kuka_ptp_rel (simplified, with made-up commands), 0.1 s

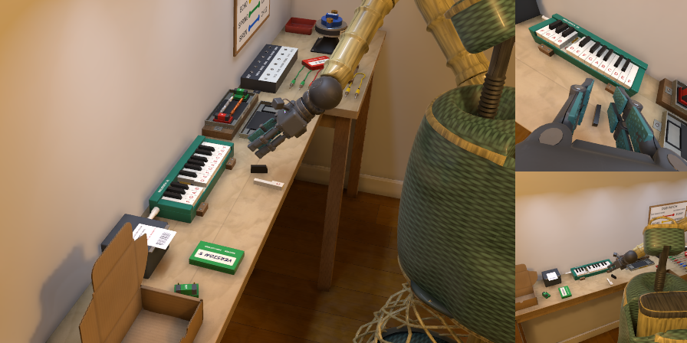R joints 133 18 63 132 57 45 96, 572 171 97, 56 47 -68, 64 -77 0, 36. Torso joints 471. Camera -346 1345 973, 52 -66 -54, -78 -63 3

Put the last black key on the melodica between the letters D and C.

PTP_REL {A1 -0.57, A2 0.63, A3 -0.31, A4 0.65, A5 -1.39, A6 -0.01, A7 0.21}
